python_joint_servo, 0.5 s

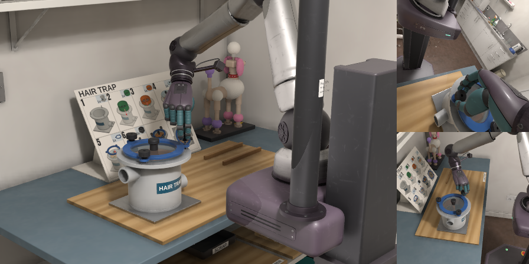R joints 24 35 23 89 12 86 -139, 456 6 207, 0 0 -100, -69 73 1, 22, tips 15 28 124, 24 64 125, 6 66 125, -10 42 56, -22 41 51. Torso joints 729. Base. Camera -712 1014 685, 71 -64 -29, -67 -74 0
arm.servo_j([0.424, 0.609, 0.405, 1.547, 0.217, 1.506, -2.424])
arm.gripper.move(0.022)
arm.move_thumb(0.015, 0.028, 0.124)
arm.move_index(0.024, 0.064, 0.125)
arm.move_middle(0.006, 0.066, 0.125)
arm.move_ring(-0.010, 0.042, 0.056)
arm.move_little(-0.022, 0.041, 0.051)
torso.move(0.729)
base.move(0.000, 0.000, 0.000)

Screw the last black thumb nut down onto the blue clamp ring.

arm.servo_j([0.361, 0.667, 0.460, 1.476, 0.008, 1.645, -2.660])
arm.gripper.move(0.007)
arm.move_thumb(0.016, 0.039, 0.122)
arm.move_index(0.023, 0.057, 0.123)
arm.move_middle(0.006, 0.061, 0.123)
arm.move_little(-0.021, 0.041, 0.052)
